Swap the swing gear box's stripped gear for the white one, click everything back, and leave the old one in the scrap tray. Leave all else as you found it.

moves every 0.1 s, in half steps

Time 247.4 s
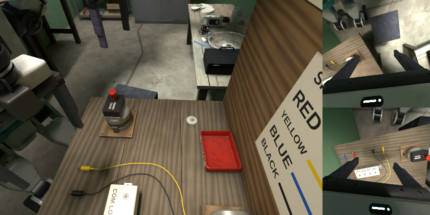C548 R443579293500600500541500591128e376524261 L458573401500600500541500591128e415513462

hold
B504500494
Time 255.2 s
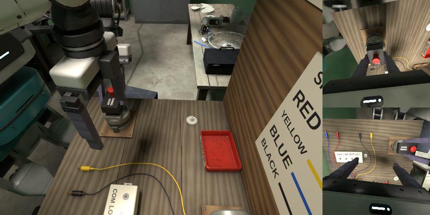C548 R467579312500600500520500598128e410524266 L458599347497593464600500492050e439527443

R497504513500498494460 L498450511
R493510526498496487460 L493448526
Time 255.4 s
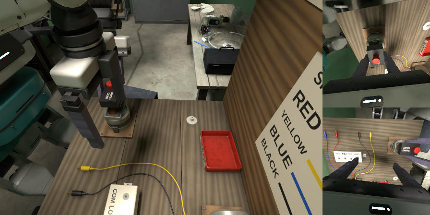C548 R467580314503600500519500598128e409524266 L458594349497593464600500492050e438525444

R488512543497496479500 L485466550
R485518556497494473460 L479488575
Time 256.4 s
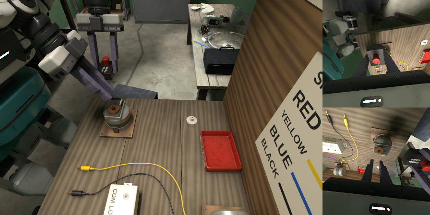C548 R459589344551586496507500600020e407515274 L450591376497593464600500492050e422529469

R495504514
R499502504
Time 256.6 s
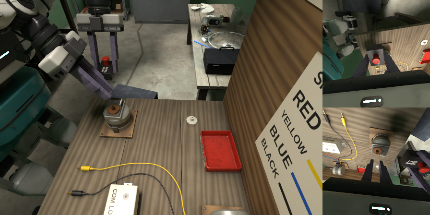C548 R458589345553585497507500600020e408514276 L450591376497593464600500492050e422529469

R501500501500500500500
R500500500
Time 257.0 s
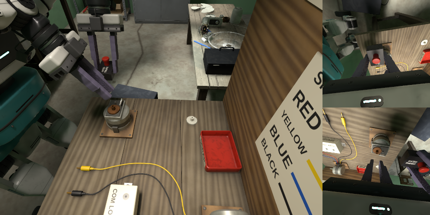C548 R459589346553585496507500600020e408514276 L450591376497593464600500492050e422529469

R500534500
R499546499
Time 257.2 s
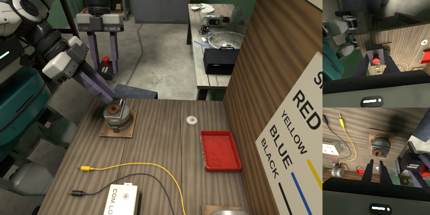C548 R459594346553585496507500600020e409515277 L450591376497593464600500492050e422529469

R499548499
R500544500
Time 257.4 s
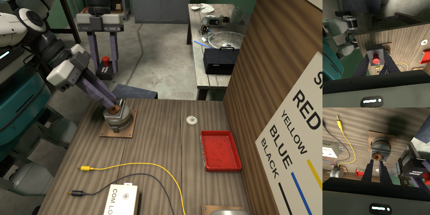C548 R459599345553585497507500600020e411518277 L450591376497593464600500492050e422529469

R500534500
R500520500
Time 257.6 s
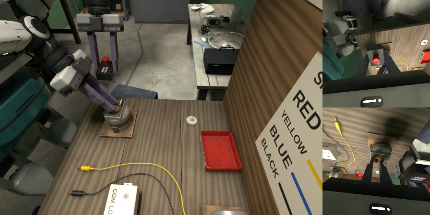C548 R459602345553585496507500600020e412519278 L450591376497593464600500492050e422529469

hold
hold
R500500500500500500480
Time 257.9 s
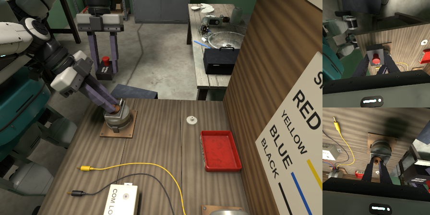C548 R459603345553585496507500600020e412520278 L450591376497593464600500492050e422529469

hold
hold
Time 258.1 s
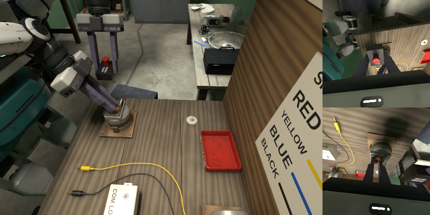C548 R459603345553585496507500600011e412520278 L450591376497593464600500492050e422529469

hold
hold
hold
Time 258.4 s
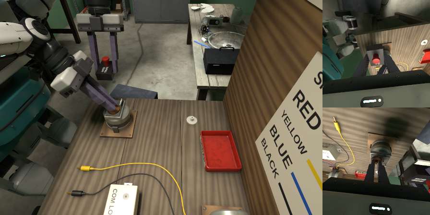C548 R459603345553585496507500600011e412520278 L450591376497593464600500492050e422529469

R500482500
R500466500
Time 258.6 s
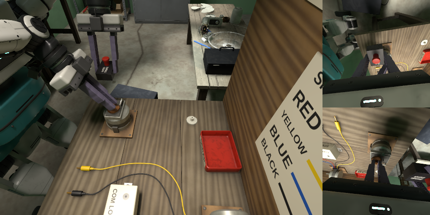C548 R459600345553585497507500600011e412519278 L450591376497593464600500492050e422529469

R507454498
R517456493
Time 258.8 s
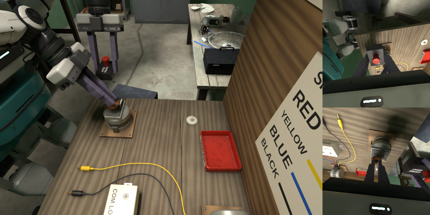C548 R460595345553585496507500600011e410517277 L450591376497593464600500492050e422529469

R543474485
R568494478e504512490
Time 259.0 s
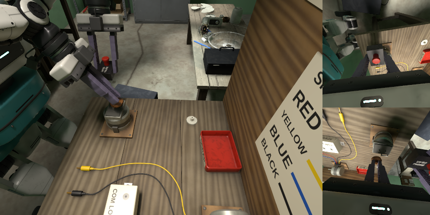C548 R465593343552585496507500600011e410518275 L450591376497593464600500492050e422529469

R586508472500500497500
R597514469500500494500
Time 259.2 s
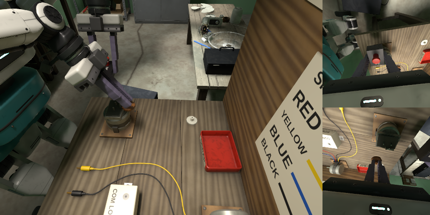C548 R472594341553585496507500600011e411520275 L450591376497593464600500492050e422529469

R601518467499500492500
R601524467499500492500
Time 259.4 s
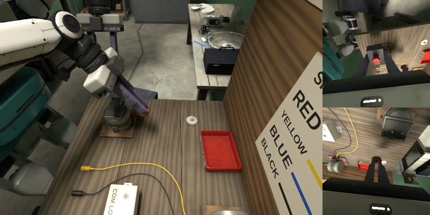C548 R483596337555584496507500600011e413524274 L450591376497593464600500493050e422529469

R600526469501500490500
R603526468499500489500
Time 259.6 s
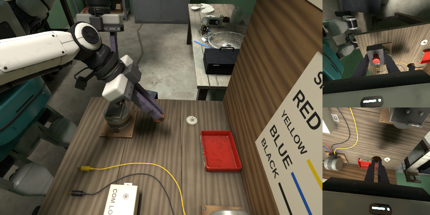C548 R497599332558582496507500600011e416528274 L450591376497593464600500492050e422529469

R603524468499500489500
R600526469499500489500
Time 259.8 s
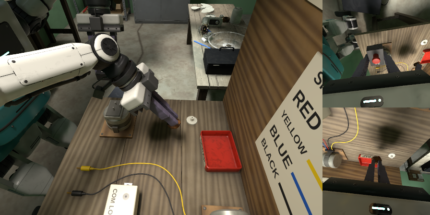C548 R508602329560580496507500600011e418533276 L450591376497593464600500492050e422529469

R600526469499500489500
R600526469499502489500
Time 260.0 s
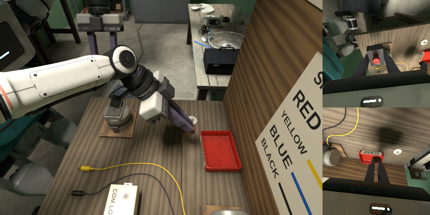C548 R519605325563577495507500600011e421538278 L450591376497593464600500492050e422529469

R602526470499502492500
R597524472499500492500
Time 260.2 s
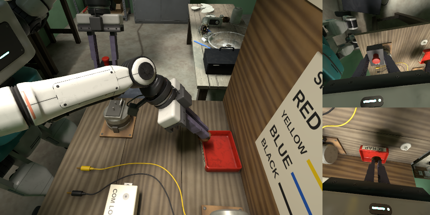C548 R530608321565576495508500600011e424544282 L450591376497593464600500492050e422529469

R579520477499500492500
R556514485499500492500
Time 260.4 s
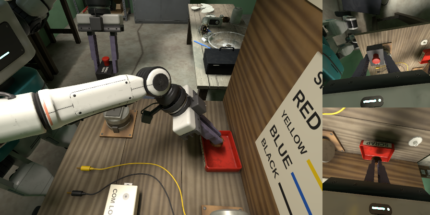C548 R538610319567574495508500600011e426550288 L450591376497593464600500492050e422529469

R529506494
hold
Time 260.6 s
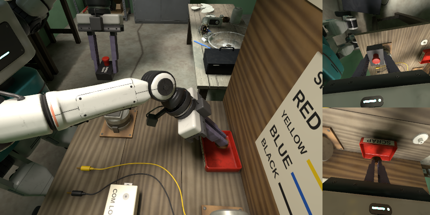C548 R540611318568573495508500600011e426553290 L450591376497593464600500492050e422529469

hold
hold
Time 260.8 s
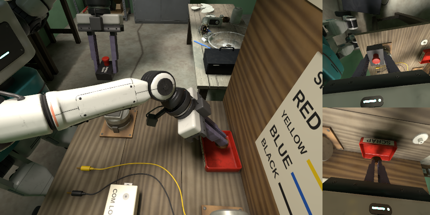C548 R540610318568573495508500600011e426553290 L450591376497593464600500492050e422529469

R500514500
R500532500
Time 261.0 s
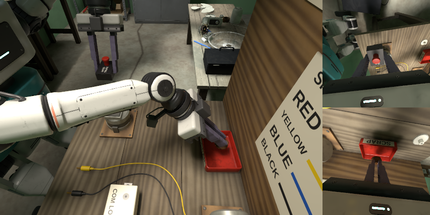C548 R540613318568573495508500600011e426553290 L450591376497593464600500492050e422529469

R501546501
R501548501
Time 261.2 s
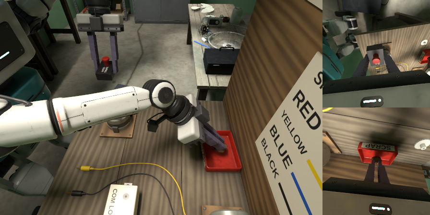C548 R540616318568573495508500600011e427556291 L450591376497593464600500492050e422529469

R499540501
R500528500
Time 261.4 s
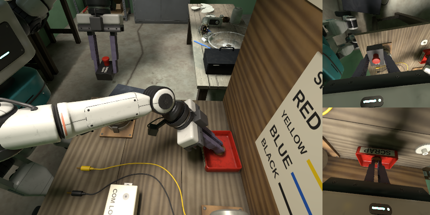C548 R540622318568573495508500600011e427558291 L450591376497593464600500492050e422529469

R500514500
hold
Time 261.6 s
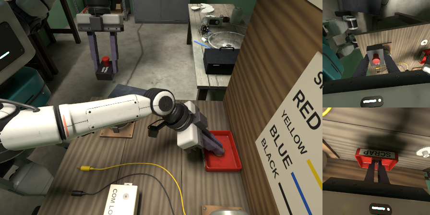C548 R540623318568573495508500600011e427560292 L450591376497593464600500492050e422529469

hold
R500500500500500500510
R500500500500500500509
hold
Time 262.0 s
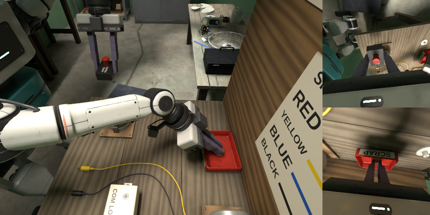C548 R540623318568573495508500600012e427560292 L450591376497593464600500492050e422529469

hold
R500498500
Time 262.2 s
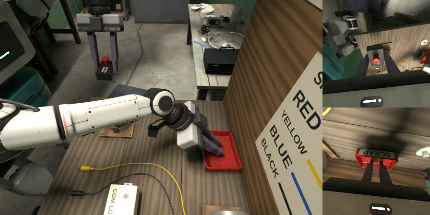C548 R540623318568573495508500600020e427560292 L450591376497593464600500492050e422529469

R500480500
R500460500
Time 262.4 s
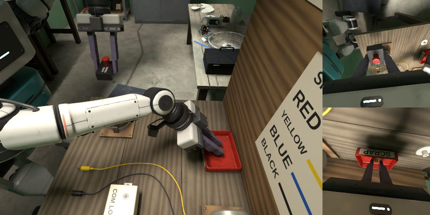C548 R540621319568573495508500600020e427559291 L450591376497593464600500492050e422529469

R496450504
R491454516500500503500
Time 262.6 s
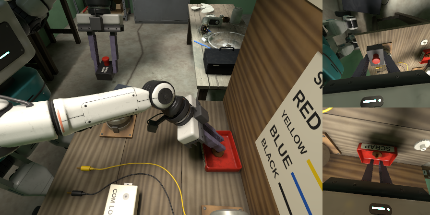C548 R540616319568573495508500600020e427556291 L450591376497593464600500492050e422529469

R482470535500500506500
R472488558501500508500
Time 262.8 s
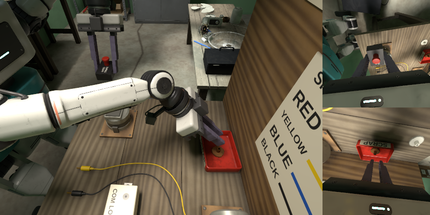C548 R538612322567574495508500600020e427553292 L450591376497593464600500492050e422529469

R465498576502500510500
R460500585501498511500
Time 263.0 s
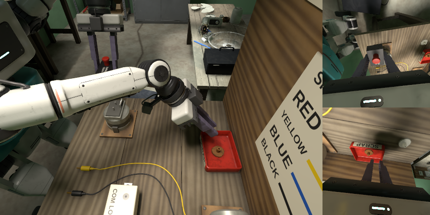C548 R535612330564577495508500600020e427552296 L450591376497593464600500492050e422529469

R458500586499498513500
R459498582501500511500
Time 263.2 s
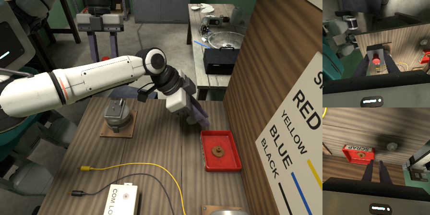C548 R530612340560580496507500600020e427551302 L450591376497593464600500492050e422529469

R466500566502500510500
R476500545502500507500
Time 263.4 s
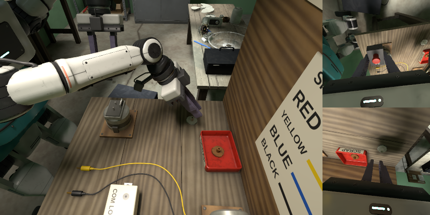C548 R526612347557582496507500600020e426551307 L450591376497593464600500492050e422529469

R490500523
R498500509
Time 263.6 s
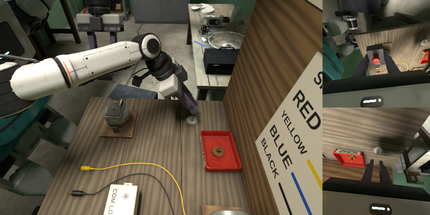C548 R525612350556583496507500600020e426551309 L450591376497593464600500492050e422529469

hold
hold
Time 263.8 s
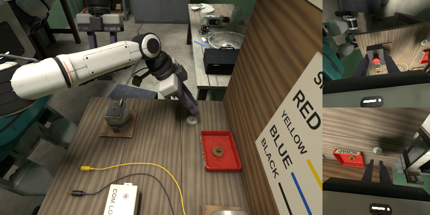C548 R525612351556583496507500600020e426551309 L450591376497593464600500492050e422529469

R500516500
R500534500
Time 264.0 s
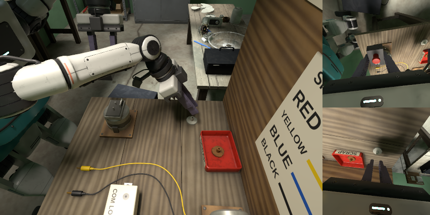C548 R525614351556583496507500600020e426552309 L450591376497593464600500492050e422529469

R500544500
R499546501499498501500
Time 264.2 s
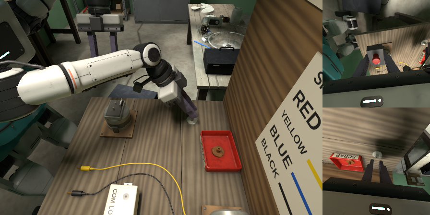C548 R525619351556583496507500600020e426554309 L450591376497593464600500492050e422529469

R499542501
R500534500500500500500
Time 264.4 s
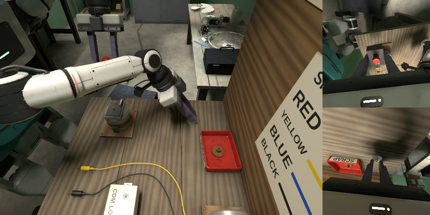C548 R525623351556583496506500600020e426557310 L450591376497593464600500492050e422529469

R500518500
hold
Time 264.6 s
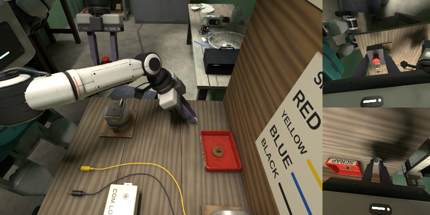C548 R525625351556583496506500600020e426558310 L450591376497593464600500492050e422529469

hold
R501498499500500500480
hold
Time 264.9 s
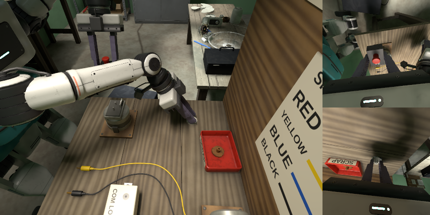C548 R525625351556583496506500600020e426558310 L450591376497593464600500492050e422529469

R500500500
hold
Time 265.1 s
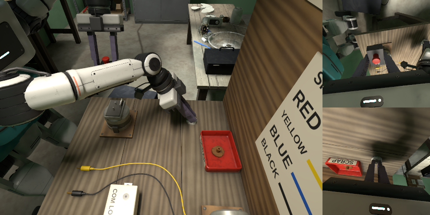C548 R525625351556583496507500600010e426558310 L450591376497593464600500492050e422529469

R500496500
R500478500
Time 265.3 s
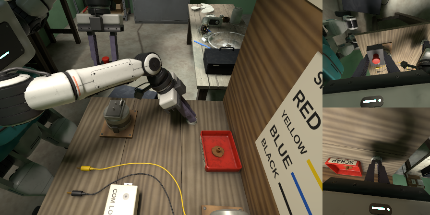C548 R525625351556583496506500600010e426558310 L450591376497593464600500492050e422529469

R496454499
R482432500
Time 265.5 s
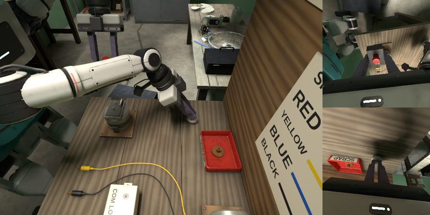C548 R524620351556583496506500600010e426555309 L450591376497593464600500492050e422529469

R467418498e494428462
R451414494e490420454
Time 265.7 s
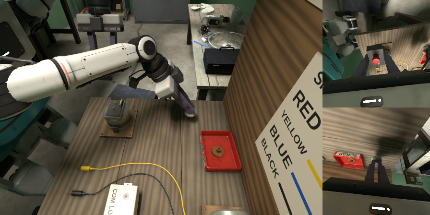C548 R522613351556583497506500600010e426547305 L450591376497593464600500492050e422529469

R440418492
R427430494
